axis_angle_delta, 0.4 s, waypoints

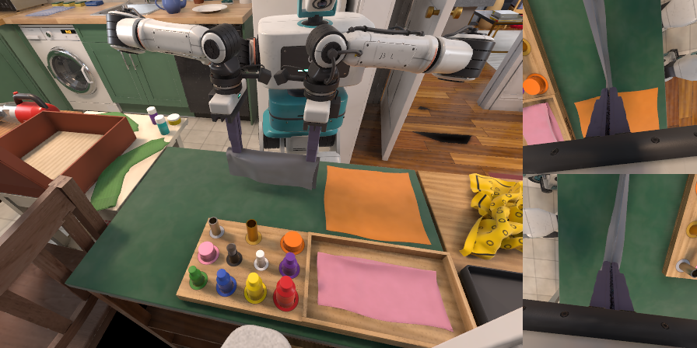R 353 -231 147, 0 0 -100, 97 -23 0, 2. L 401 -36 147, 0 0 -100, -97 24 0, 2. Base. Camera 873 -146 553, -71 -3 -70, 0 100 -5

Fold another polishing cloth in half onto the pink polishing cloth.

right position: 0.0 0.0 2.9; rotation: -0.83 0.55 -0.03 0.3; gripper: 0.0
left position: 0.0 0.1 3.0; rotation: 0.98 -0.01 0.18 0.2; gripper: 0.0
base: 0.0 0.0 0.0
